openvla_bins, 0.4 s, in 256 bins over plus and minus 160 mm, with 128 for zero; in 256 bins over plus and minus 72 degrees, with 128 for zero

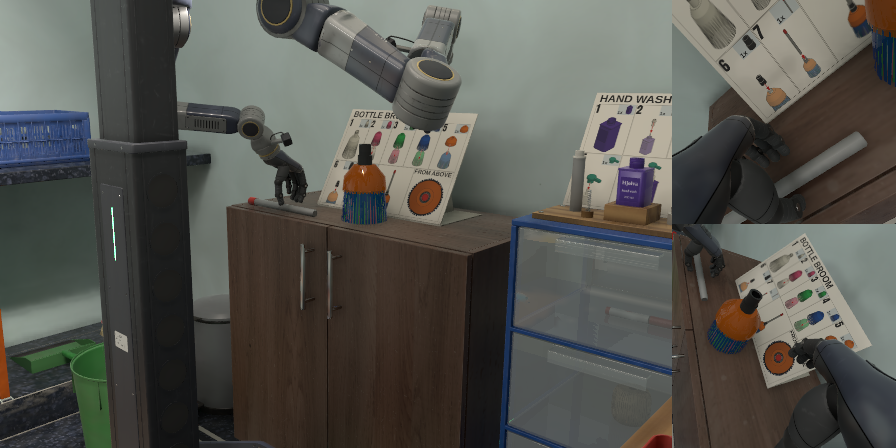R 186 -207 1451, 0 98 21, -3 -21 98, 96, tips 15 -22 118, 21 115 118, 4 116 120, -12 116 116, -28 110 98. L -123 -67 1793, 0 98 20, -70 14 -70, 48, tips 15 -16 124, 21 -79 125, 4 -80 125, -12 -79 122, -28 -81 109. Base. Camera 344, 0 -98 -21

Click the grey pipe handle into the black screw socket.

128 128 128 128 128 128 255 128 128 128 128 128 128 128 128 128 128 128 128 128 128 128 128 142 131 128 128 128 126 128 132 129 129 127 128 128 129 128 128 128 128 128 128 128 128 128 128
